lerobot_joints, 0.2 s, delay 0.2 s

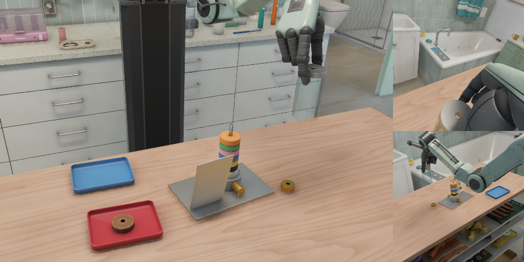R joints -21 40 84 -29 -94 67, 781 178 1144, 24 20 -95, 64 -77 0, 34, tips 19 20 148, 20 92 150, 8 54 76, -14 52 68. Torso joints 769. Camera 1489 -292 1438, -84 26 -48, 28 96 3
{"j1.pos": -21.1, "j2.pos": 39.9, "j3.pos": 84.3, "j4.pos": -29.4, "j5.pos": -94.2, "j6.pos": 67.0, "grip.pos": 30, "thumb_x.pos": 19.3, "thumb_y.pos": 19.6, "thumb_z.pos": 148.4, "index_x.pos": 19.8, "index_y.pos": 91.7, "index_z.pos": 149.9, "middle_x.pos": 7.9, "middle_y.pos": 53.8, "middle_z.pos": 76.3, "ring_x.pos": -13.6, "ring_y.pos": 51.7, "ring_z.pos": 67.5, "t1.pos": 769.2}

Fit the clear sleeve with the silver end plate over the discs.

{"j1.pos": -12.7, "j2.pos": 35.3, "j3.pos": 94.2, "j4.pos": -25.2, "j5.pos": -96.0, "j6.pos": 58.5, "grip.pos": 16, "thumb_x.pos": 20.4, "thumb_y.pos": 33.0, "thumb_z.pos": 146.5, "index_x.pos": 21.3, "index_y.pos": 78.9, "index_z.pos": 147.9, "middle_x.pos": 7.9, "middle_y.pos": 53.4, "middle_z.pos": 76.8, "ring_x.pos": -13.6, "ring_y.pos": 51.9, "ring_z.pos": 67.5, "t1.pos": 769.2}
